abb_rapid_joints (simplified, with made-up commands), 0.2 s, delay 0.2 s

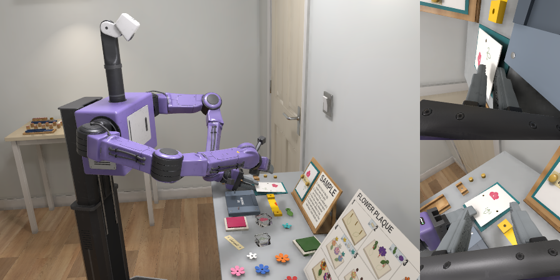R joints 80 18 85 74 106 36 -49, 599 113 141, 20 79 -57, 97 -24 0, 60. L joints 89 31 43 109 -25 100 13, 552 198 24, 88 27 -40, -38 -10 -92, 16. Torso joints 755. Base. Camera 736 -1295 750, -23 92 -32, 97 23 -5
T_ROB_R: MoveAbsJ [80.4,18.2,85.4,73.5,106.5,35.8,-49.3], v10, fine, tool0;
T_ROB_R: g_MoveTo 59.9;
T_ROB_L: MoveAbsJ [89.1,30.5,43.3,109.0,-24.9,100.4,13.2], v10, fine, tool0;
T_ROB_L: g_MoveTo 15.6;
Set_torso [755.5];
Set_base [0.0,0.0,0.0];

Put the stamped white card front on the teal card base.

T_ROB_L: MoveAbsJ [90.1,30.4,42.7,111.3,-25.4,102.7,12.7], v50, fine, tool0;
T_ROB_L: g_MoveTo 15.7;
